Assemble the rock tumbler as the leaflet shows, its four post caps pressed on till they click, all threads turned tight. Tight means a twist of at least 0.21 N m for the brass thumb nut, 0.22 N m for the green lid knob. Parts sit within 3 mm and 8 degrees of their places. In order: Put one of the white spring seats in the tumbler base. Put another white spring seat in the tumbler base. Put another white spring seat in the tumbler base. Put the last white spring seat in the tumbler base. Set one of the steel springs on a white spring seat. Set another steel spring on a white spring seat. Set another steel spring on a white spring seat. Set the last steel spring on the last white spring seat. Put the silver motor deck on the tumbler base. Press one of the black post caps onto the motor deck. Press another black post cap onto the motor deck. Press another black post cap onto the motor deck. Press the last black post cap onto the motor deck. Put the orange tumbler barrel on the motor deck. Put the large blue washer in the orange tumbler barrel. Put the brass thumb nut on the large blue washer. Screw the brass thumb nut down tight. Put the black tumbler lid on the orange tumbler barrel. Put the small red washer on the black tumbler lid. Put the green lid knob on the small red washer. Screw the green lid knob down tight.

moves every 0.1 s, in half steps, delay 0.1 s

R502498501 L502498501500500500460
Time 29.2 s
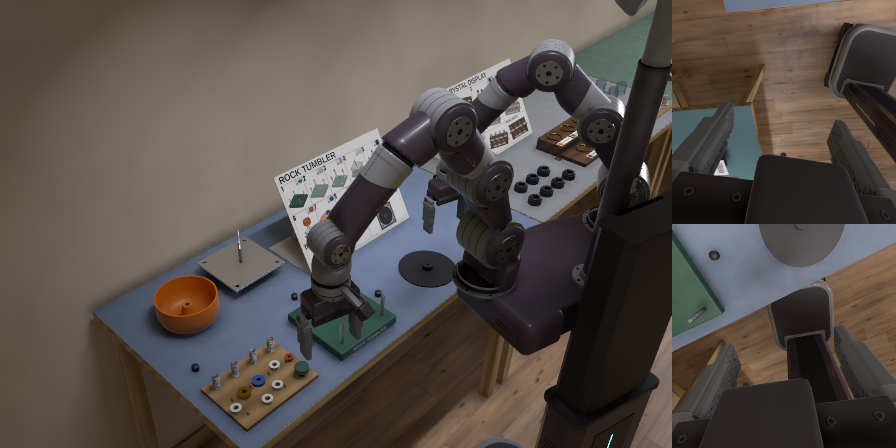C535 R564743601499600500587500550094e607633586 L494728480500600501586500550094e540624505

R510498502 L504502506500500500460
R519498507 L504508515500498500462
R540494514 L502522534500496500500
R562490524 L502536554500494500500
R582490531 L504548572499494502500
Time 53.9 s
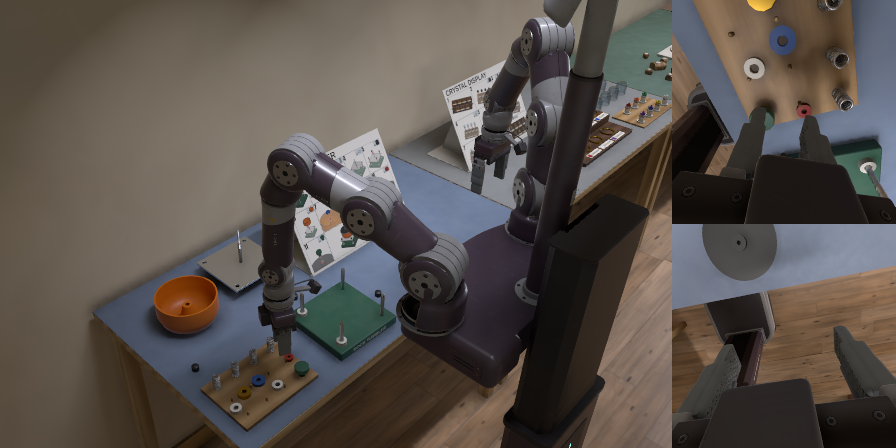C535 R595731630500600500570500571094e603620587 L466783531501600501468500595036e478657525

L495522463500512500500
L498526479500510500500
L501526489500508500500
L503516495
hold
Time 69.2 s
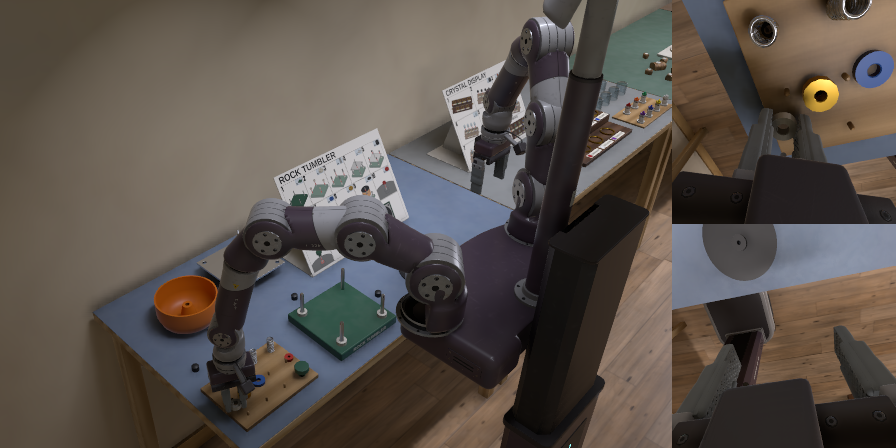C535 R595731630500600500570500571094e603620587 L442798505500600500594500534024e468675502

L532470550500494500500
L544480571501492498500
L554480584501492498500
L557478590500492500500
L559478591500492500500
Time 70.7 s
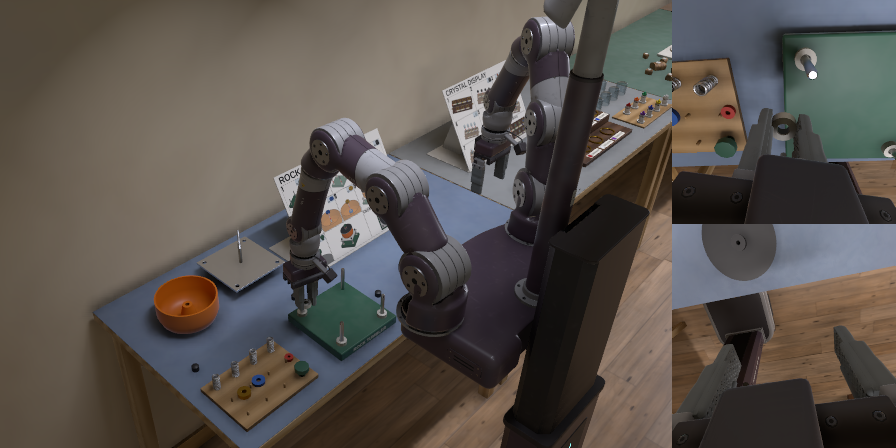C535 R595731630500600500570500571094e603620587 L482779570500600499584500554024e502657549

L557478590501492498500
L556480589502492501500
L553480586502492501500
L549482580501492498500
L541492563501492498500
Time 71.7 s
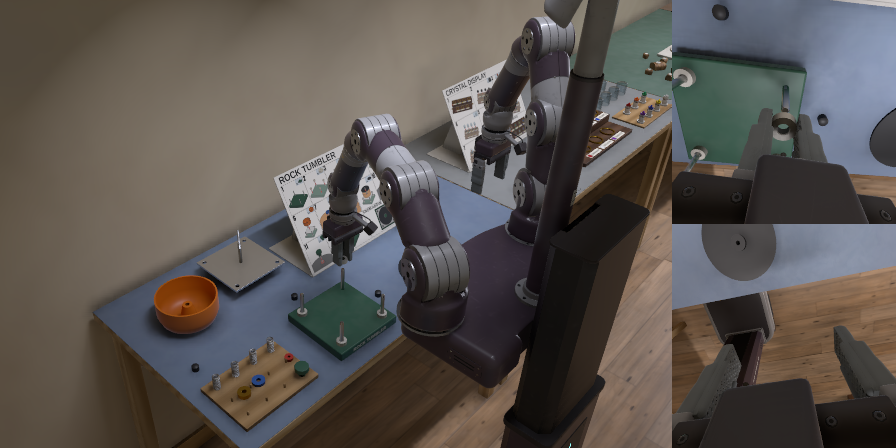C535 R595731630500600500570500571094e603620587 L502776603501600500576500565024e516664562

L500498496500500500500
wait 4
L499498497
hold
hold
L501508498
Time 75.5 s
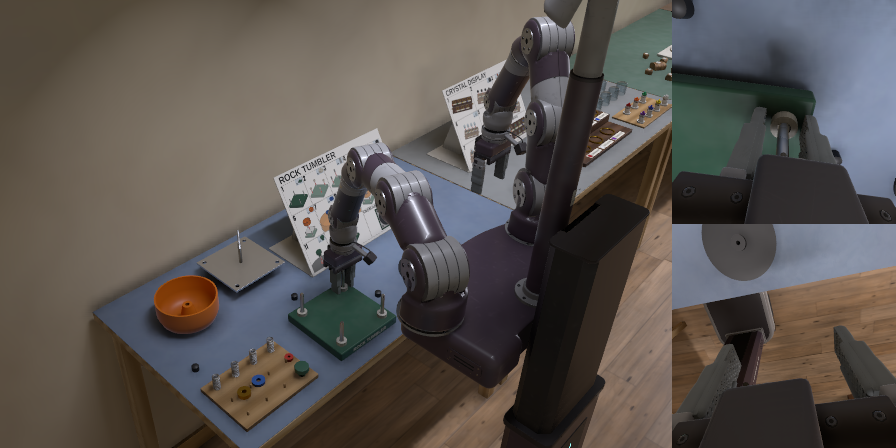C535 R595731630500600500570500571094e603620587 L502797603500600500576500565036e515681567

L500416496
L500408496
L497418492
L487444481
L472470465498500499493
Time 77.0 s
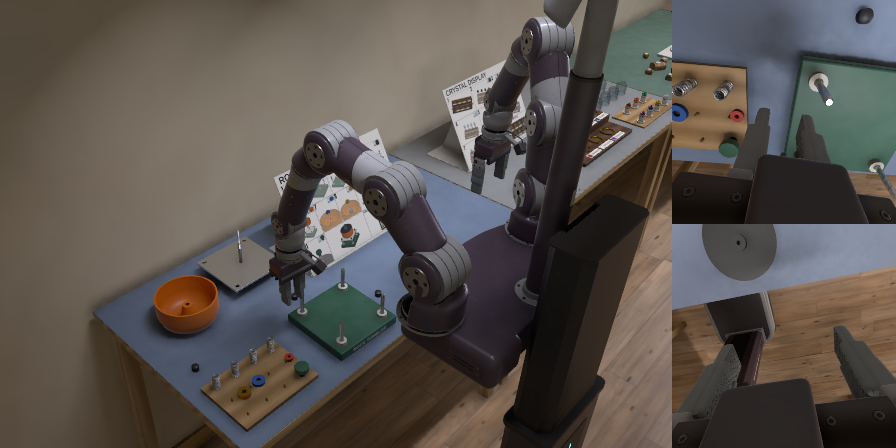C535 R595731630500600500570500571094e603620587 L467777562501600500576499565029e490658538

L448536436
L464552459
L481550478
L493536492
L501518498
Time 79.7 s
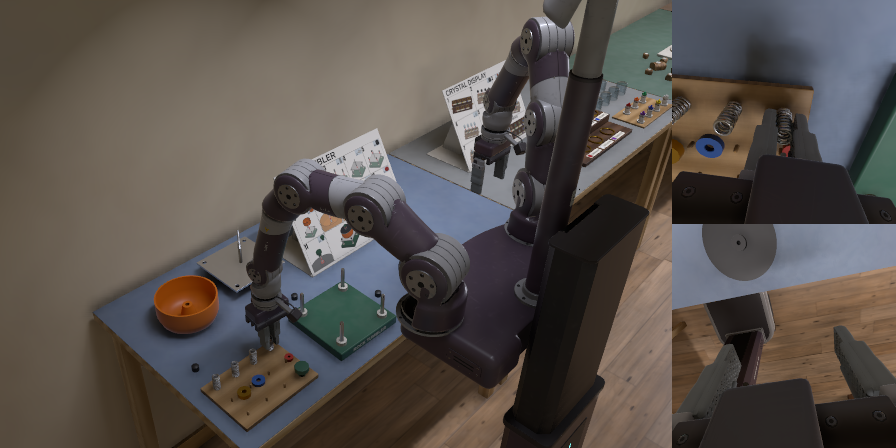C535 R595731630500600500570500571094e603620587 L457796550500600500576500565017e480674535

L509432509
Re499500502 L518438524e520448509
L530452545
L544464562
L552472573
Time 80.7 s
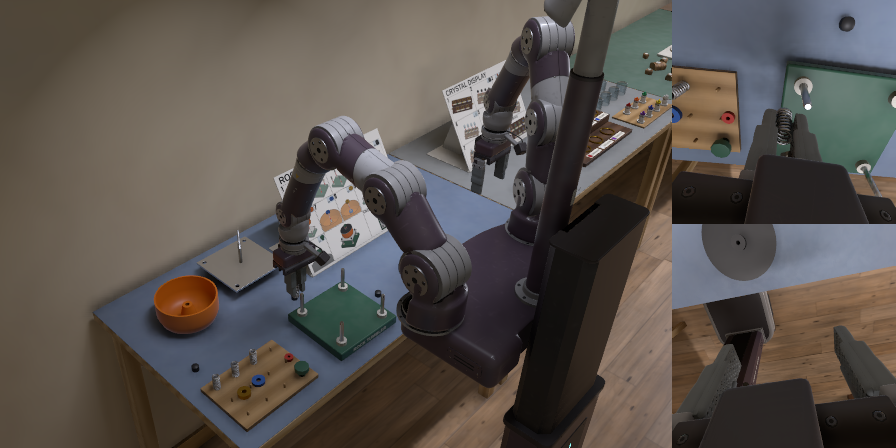C535 R595731630500600500570500571094e603620587 L473774574500600499576501565017e497656546

L508494510
hold
hold
hold
L500508500
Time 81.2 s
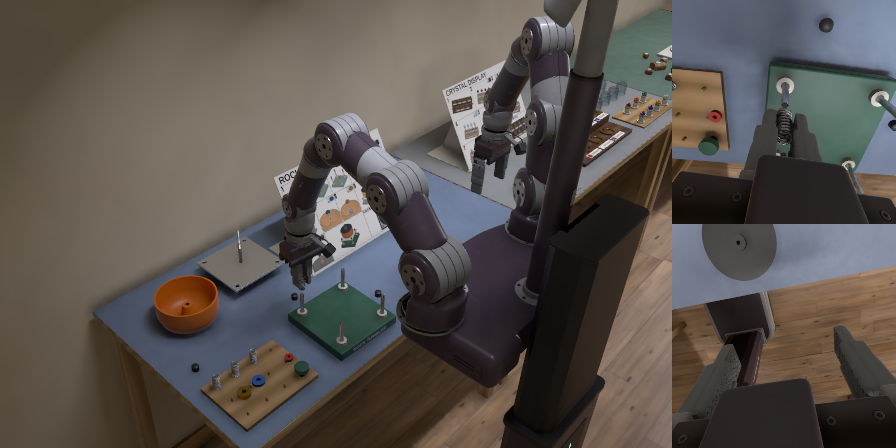C535 R595731630500600500570500571094e603620587 L476773577501600500576500565017e499656548

L500516500
L500518500
L500518500
L500516500
L501512498
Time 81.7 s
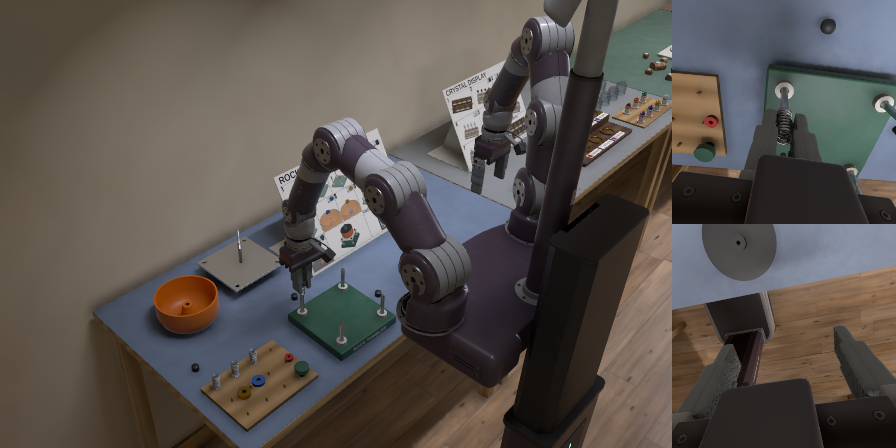C535 R595731630500600500570500571094e603620587 L476778578501600499576500565017e498660550

L501506498
hold
hold
hold
L502512496
L501528498
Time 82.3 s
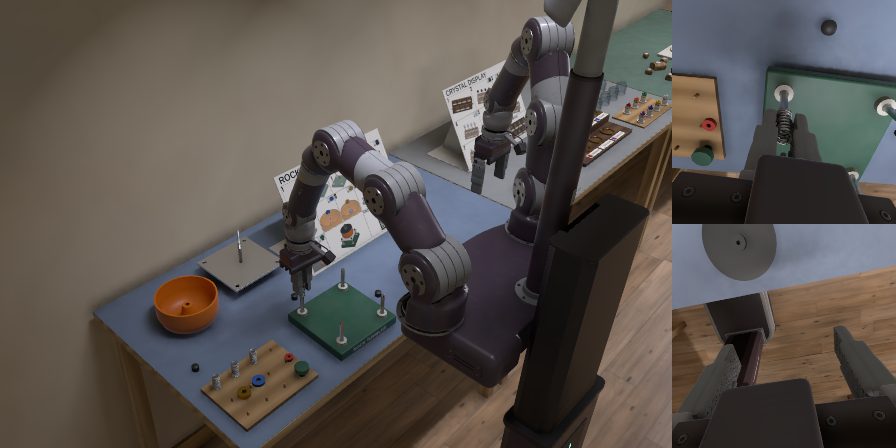C535 R595731630500600500570500571094e603620587 L476779578500600500576500565017e498662550

L501546498
L500556500
L501548498
L501530498502500501510
L501512498
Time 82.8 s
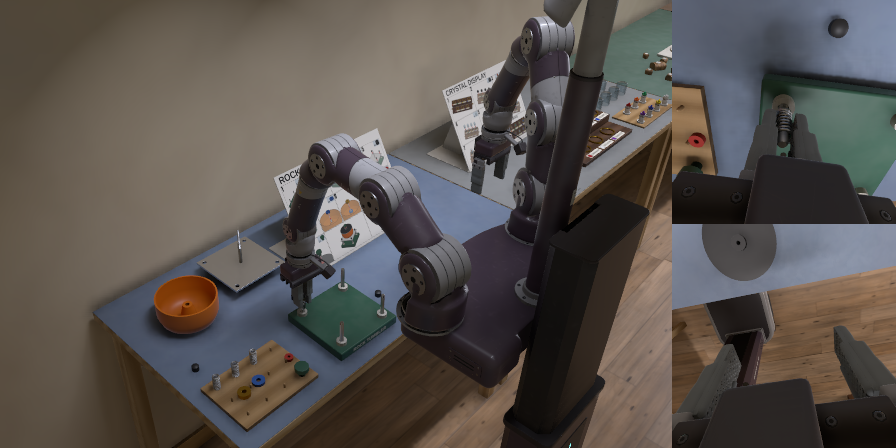C535 R595731630500600500570500571094e603620587 L476790578501600499576500565017e496670553

hold
hold
hold
hold
L501486498
L501470498
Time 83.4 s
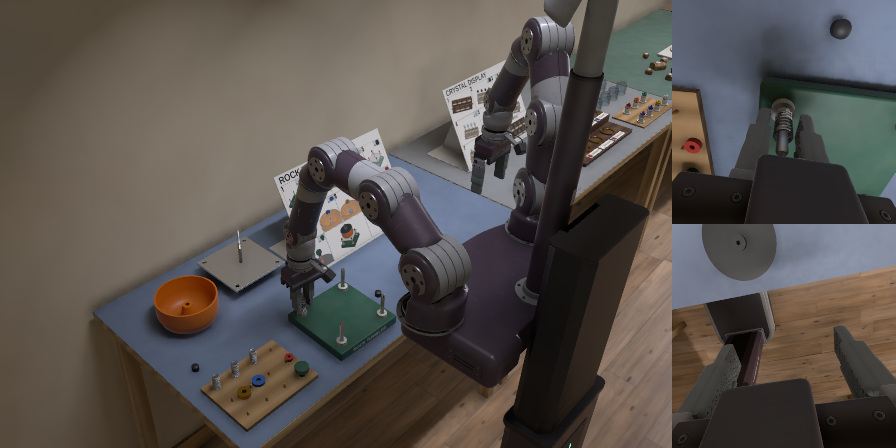C535 R595731630500600500570500571094e603620587 L476792578500600500576500565027e496672553

L501446498
L500430496
L499432493
L494444489
L483470475
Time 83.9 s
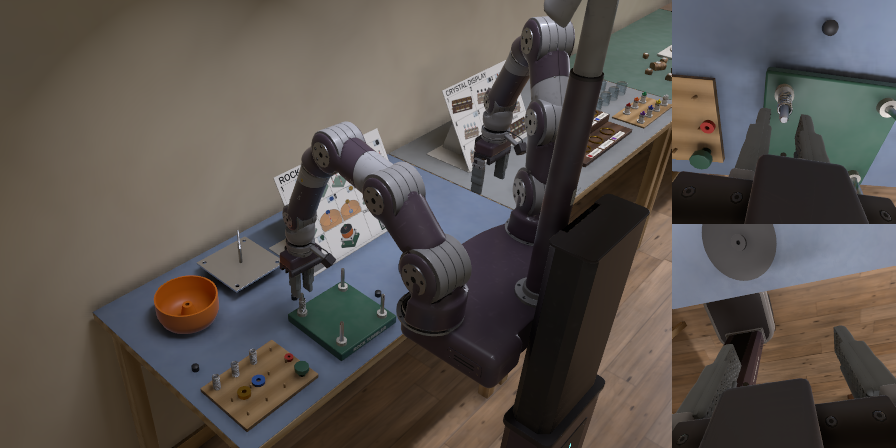C535 R595731630500600500570500571094e603620587 L476777577500600500576500565027e498658549

L469496457498500499503
L455512435
L442518420500500500500
L438520414
L437522412
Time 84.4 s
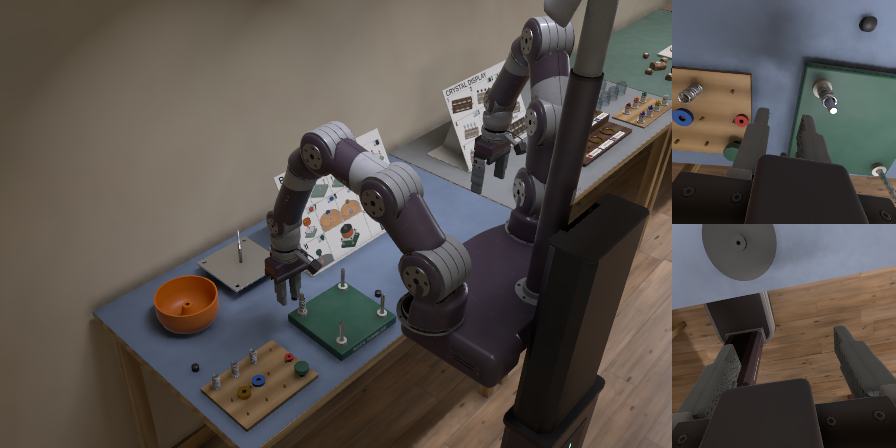C535 R595731630500600500570500571094e603620587 L465778563501600500576499565030e489659539

L437522412
L439522417
L450524431
L463526448
L478528470
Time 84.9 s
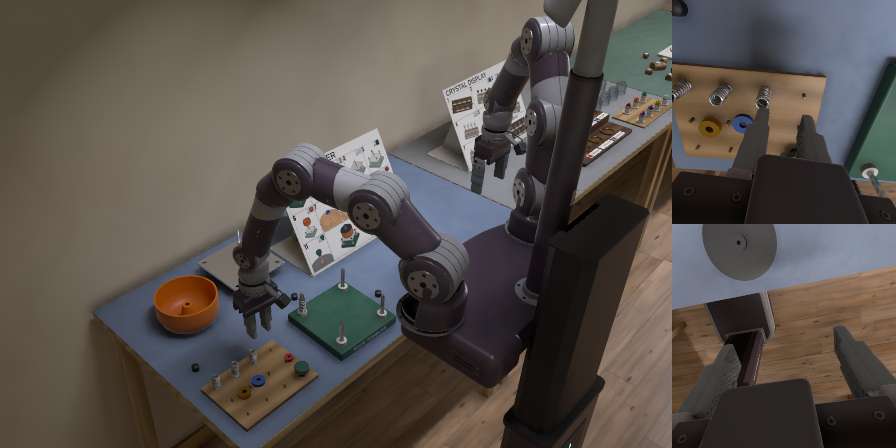C535 R595731630500600500570500571094e603620587 L450784543501600500576499565030e478665527

L492526488
L500514496
L501504498
hold
hold
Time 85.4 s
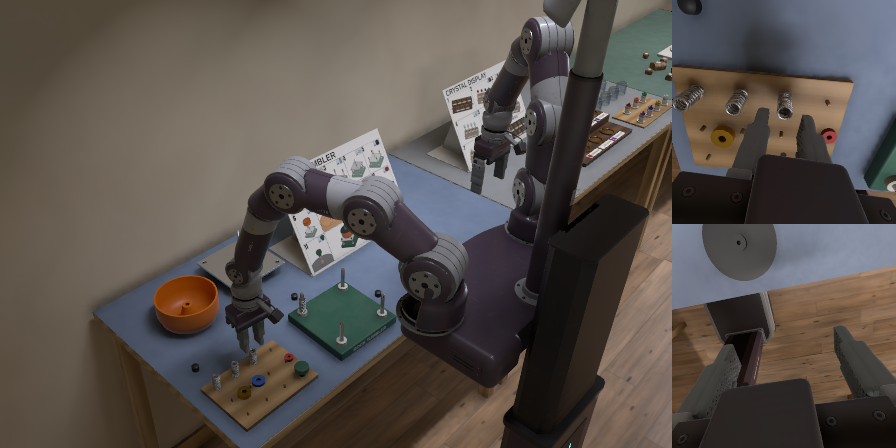C535 R595731630500600500570500571094e603620587 L448789540500600500576500565030e476669526

hold
hold
hold
L502498501
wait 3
L503508497
L503520497
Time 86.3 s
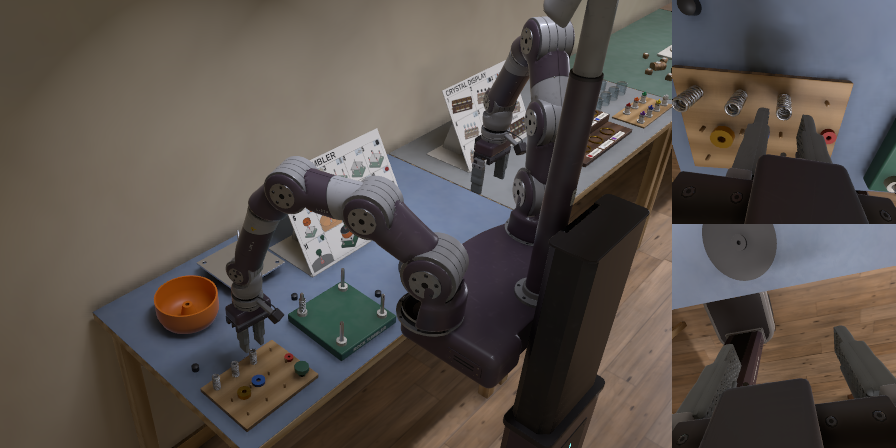C535 R595731630500600500570500571094e603620587 L448789540500600500576500565030e476669527

L503534497
L503542499
L501536498
L501522498
L501508498
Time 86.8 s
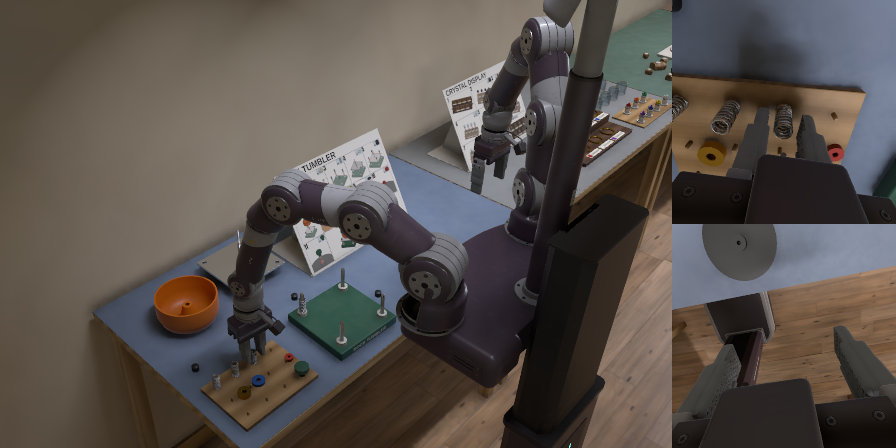C535 R595731630500600500570500571094e603620587 L448798540501600500576500565030e474676527

hold
hold
L503498499500500500480
hold
hold
hold
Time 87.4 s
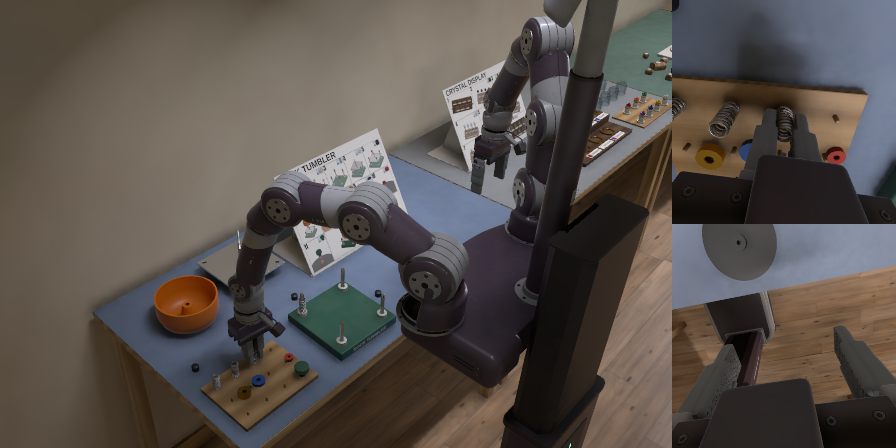C535 R595731630500600500570500571094e603620587 L448799540500600500576500565017e474677528

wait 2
L501486498
L503472499
L504454500
L510444502
L532452506
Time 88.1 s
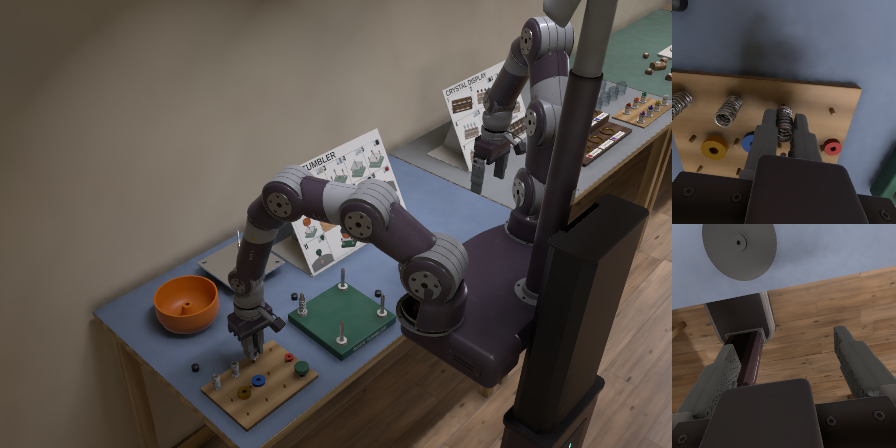C535 R595731630500600500570500571094e603620587 L449792540500600500576500565017e476669527

L559466512
L581470520
L597470523
L604470524
L605468524
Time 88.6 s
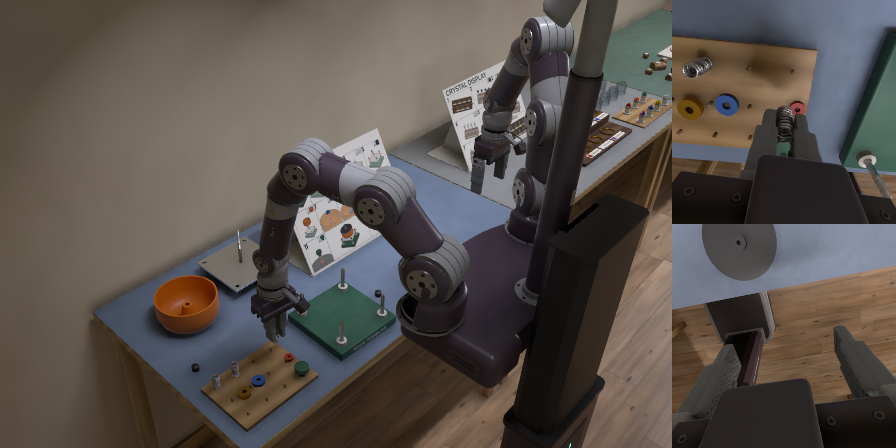C535 R595731630500600500570500571094e603620587 L467783544500600500576501565017e488657533

L605468524
L604470524
L598472521
Re500502500 L586474518e554472527
L564482514
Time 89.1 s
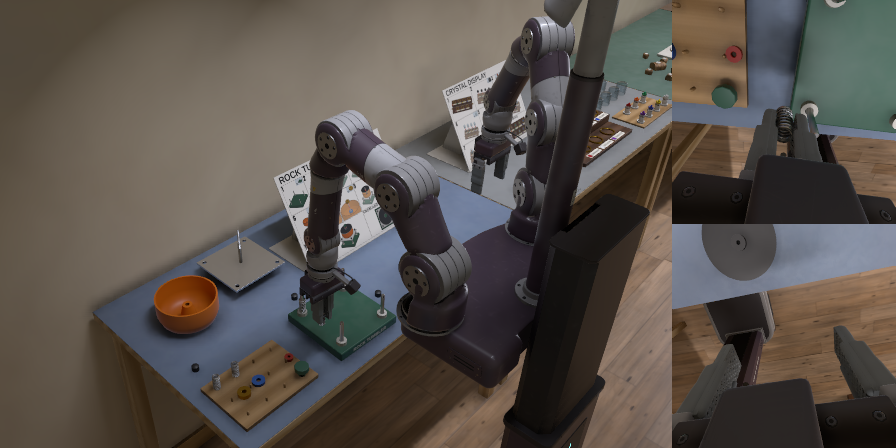C535 R595731630500600500570500571094e603620587 L491775550500600500576501565017e502649539

L541488508
L519494502501500498500
hold
hold
hold
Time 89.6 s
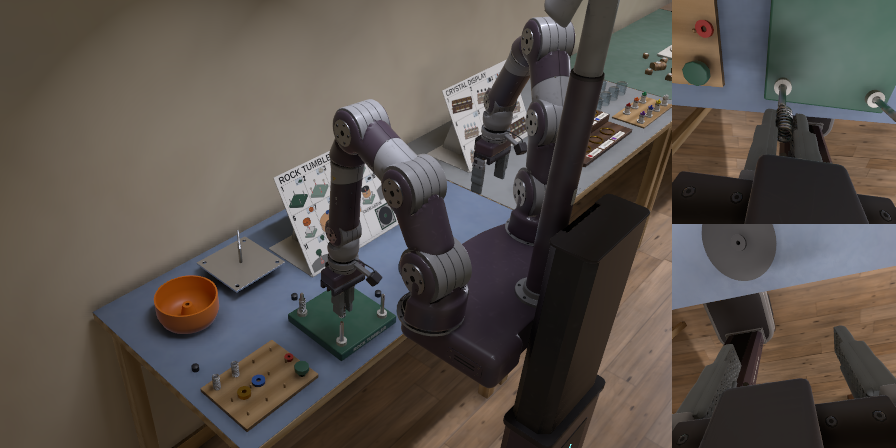C535 R595731630500600500570500571094e603620587 L501773552500600500576500565017e508646542

L499506497
L499514497
L499518497
L499518497
L499516497
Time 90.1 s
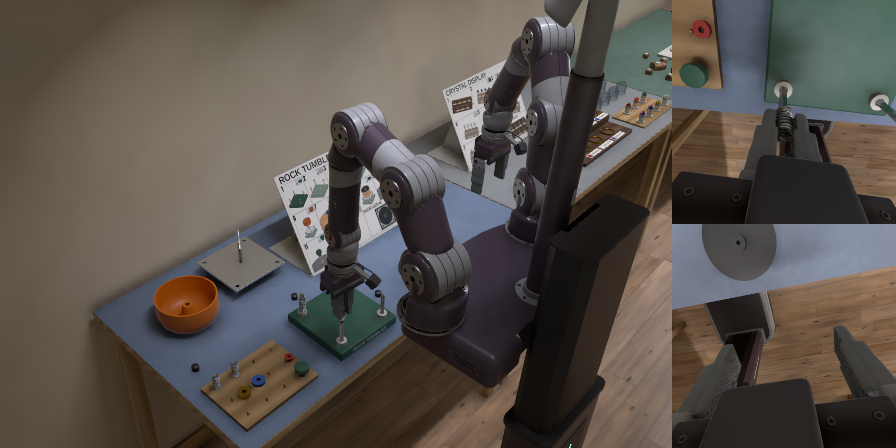C535 R595731630500600500570500571094e603620587 L501775552501600500576500565017e507648543

L499512497
L501510498
hold
hold
hold
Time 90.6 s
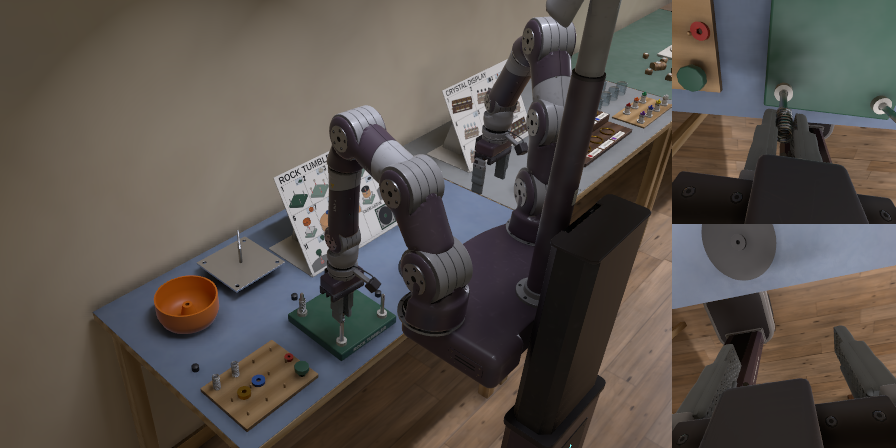C535 R596731630500600500570500571094e603620587 L500777552500600500576500565017e506650544

L502508496
L502504496
hold
L503502497
L503502495
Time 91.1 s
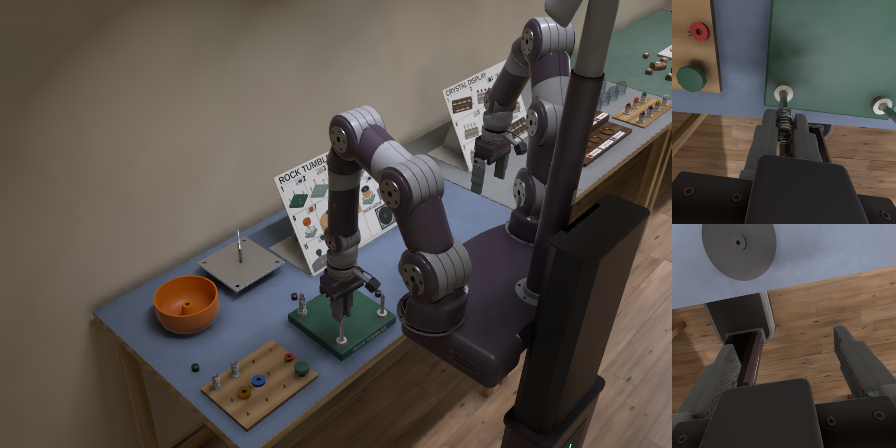C535 R595731630500600500570500571094e603620587 L500777552500600500576500565017e506650543

hold
L500502496
hold
L499502497
L500502500
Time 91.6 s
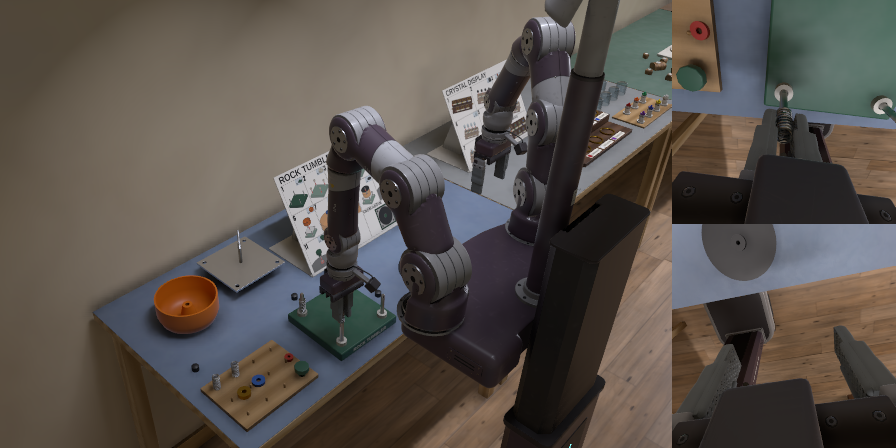C535 R595731630500600500570500571094e603620587 L500777552500600500576500565017e506650543

hold
L502502501
hold
L504502502
L504502500
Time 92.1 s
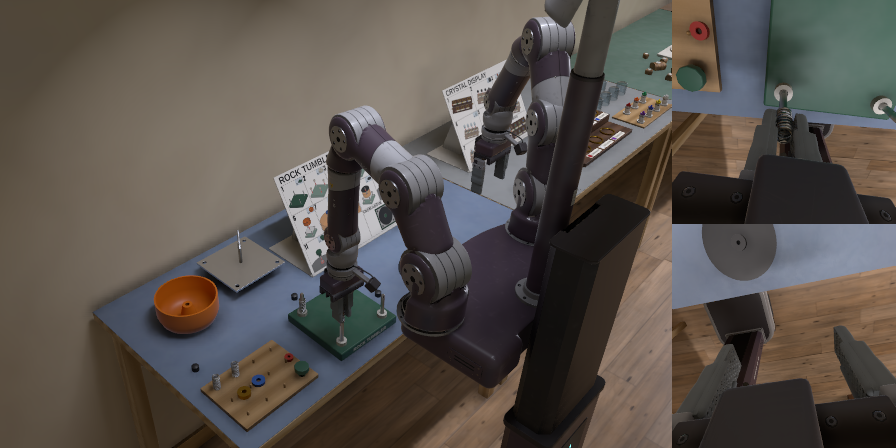C535 R595731630500600500570500571094e603620587 L500777552500600500576500565017e506650544

L503502497
L504502495
L503500495
L502502492
L499502493
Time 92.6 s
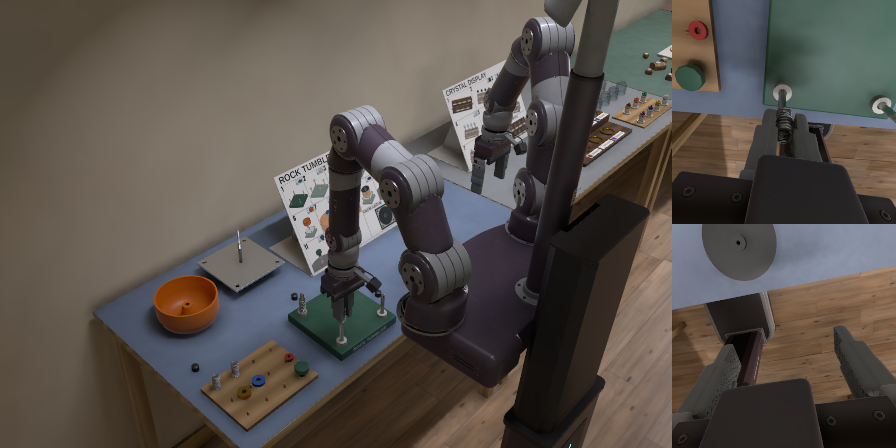C535 R595731630500600500570500571094e603620587 L501777552500600500576500565017e507650544

hold
L500498500
L502500501
L503502499
L501504498
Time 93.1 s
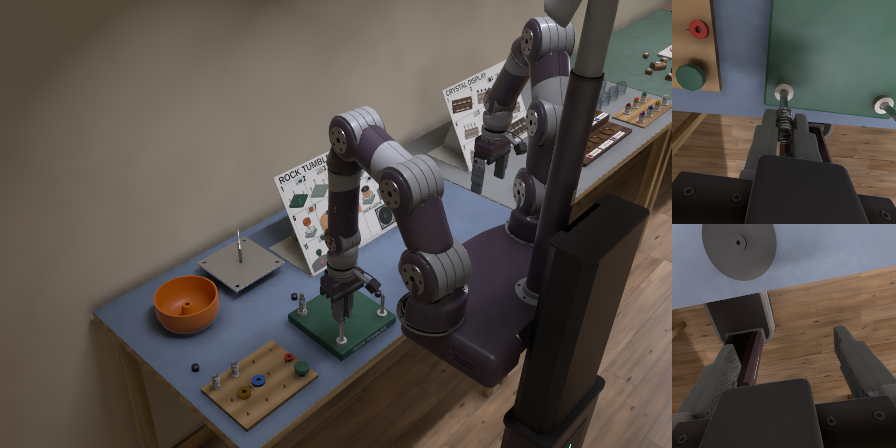C535 R595731630500600500570500571094e603620587 L501777552501600500576500565017e506650544

L501502498500498500500
L501502498
L501502498
L501502498
L501502498
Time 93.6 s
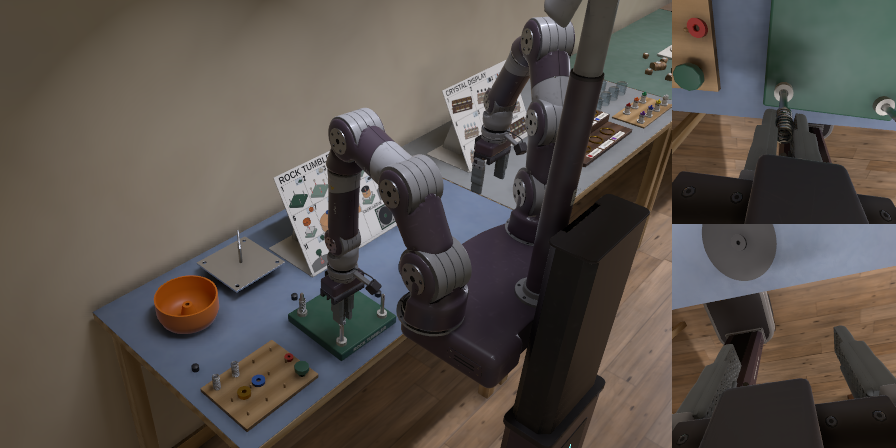C535 R595731630500600500570500571094e603620587 L501779552501600499575500566017e506652544

L500504500501500498500
hold
L500502500
L501502498
L501502498
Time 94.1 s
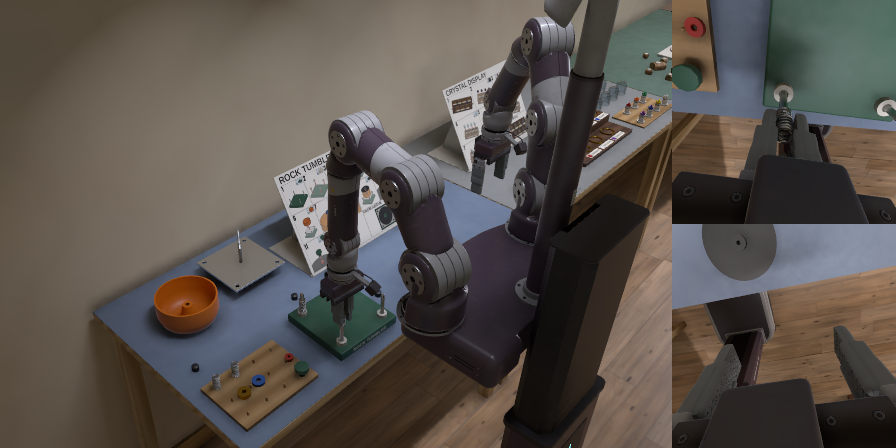C535 R595731630500600500570500571094e603620587 L501780552501600499575499566017e506653543

L501502498
L501502498501500498500
L501504498
hold
L501502498
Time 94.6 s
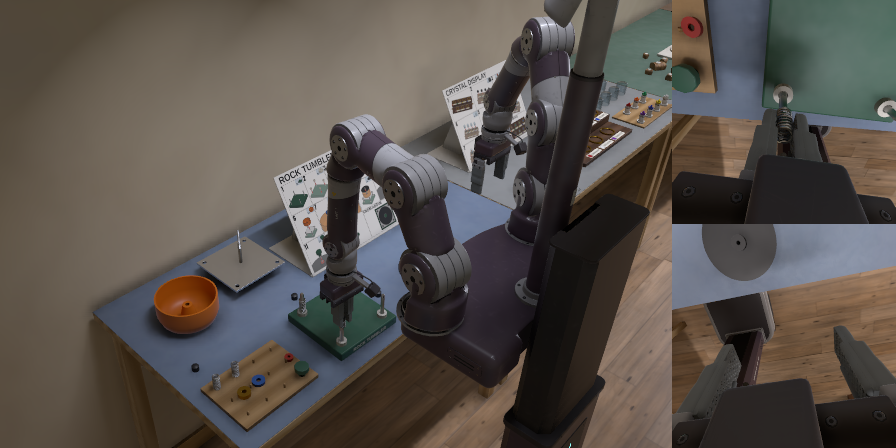C535 R595731630500600500570500571094e603620587 L501781551502600500575499566017e507654542

L503502499500498500500
L503504499
L501504498501500498500
hold
L500500500
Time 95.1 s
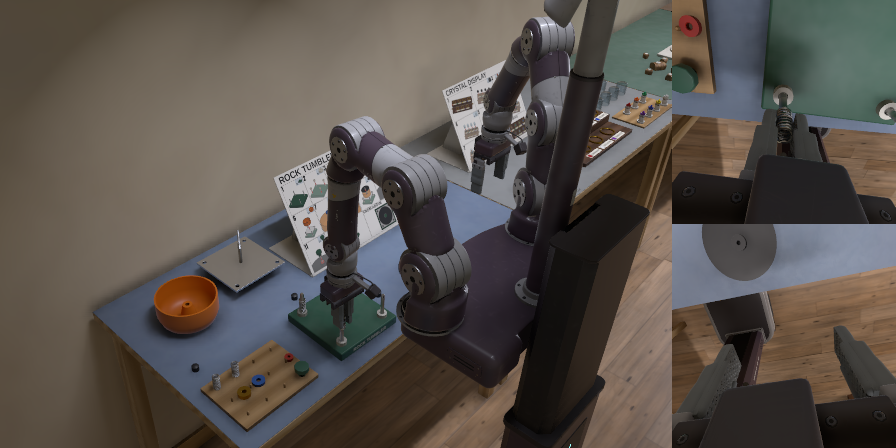C535 R595731630500600500570500571094e603620587 L501782551503600500575498566017e507655541

L500502500
hold
L501502498
L501502498
L501502498
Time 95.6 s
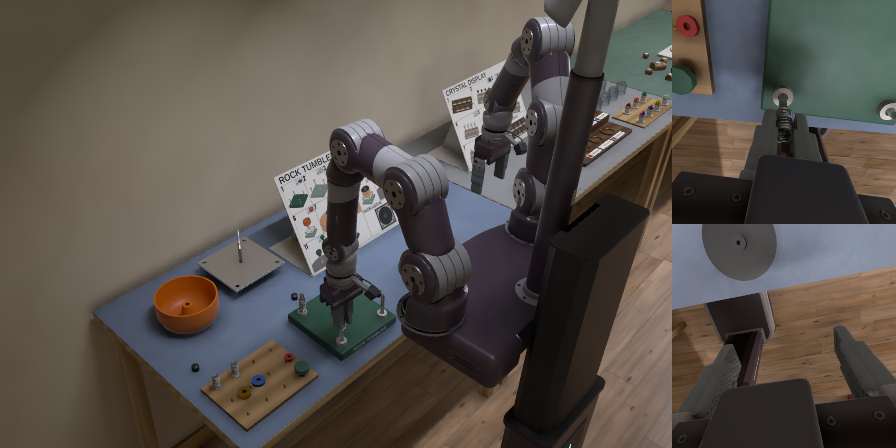C535 R595731630500600500570500571094e603620587 L501783551503600500575498566017e507656541

L501502498
L503502499
L501502498501498498500
L501502498
L502502501
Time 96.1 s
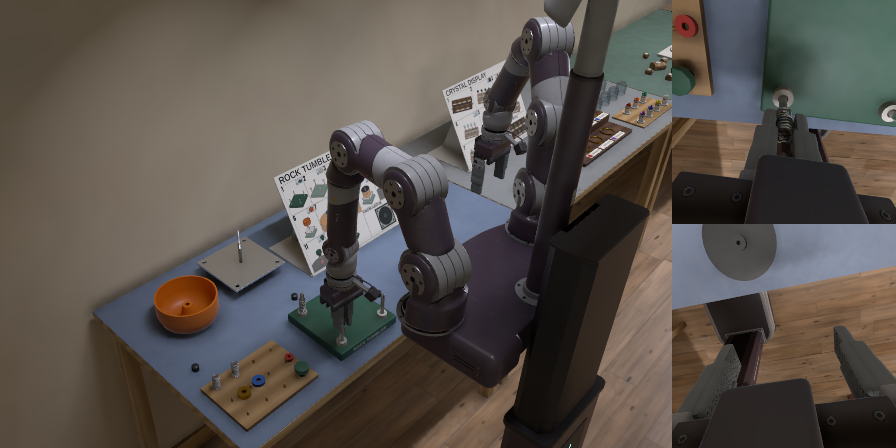C535 R595731630500600500570500571094e603620587 L501784551503600500574497567017e507657541

L503502499
L501504498
L501502498498500499500
L501502498
hold
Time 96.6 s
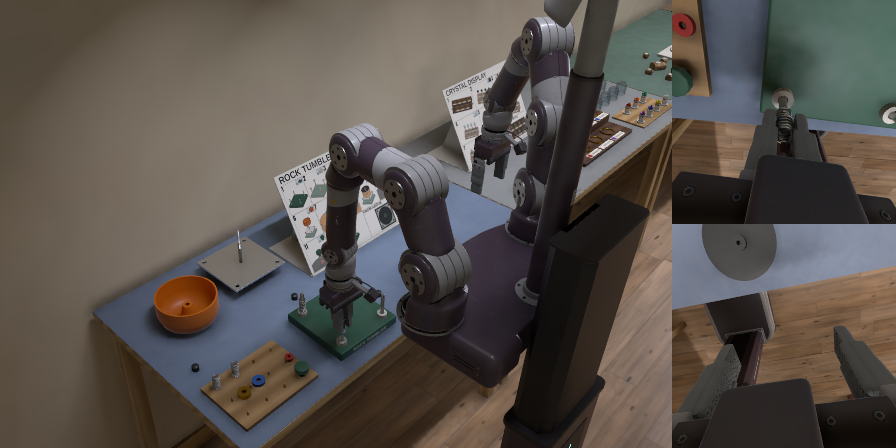C535 R595731630500600500570500571094e603620587 L501785551503600499574498567017e506658542

L501502498
L501502498
L501502498
L501502498
L501502498
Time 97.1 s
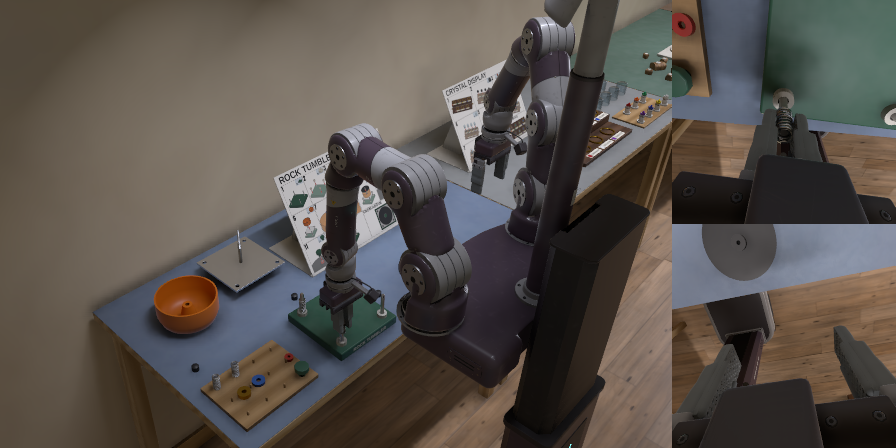C535 R595731630500600500570500571094e603620587 L501786551503600499574498567017e506659542

L503502499
L502502501
L501504498501500498500
hold
L500502500502498501500
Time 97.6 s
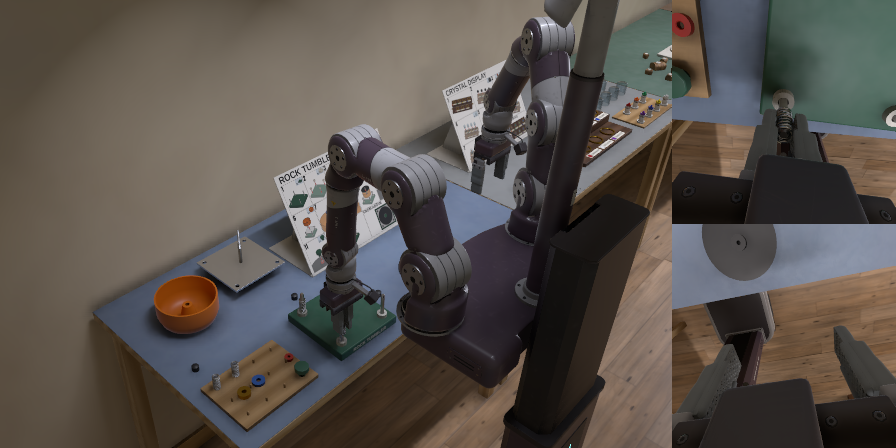C535 R595731630500600500570500571094e603620587 L501787551504600500574498567017e506660542

hold
L500502500
L501502498
L501502498
L501502498
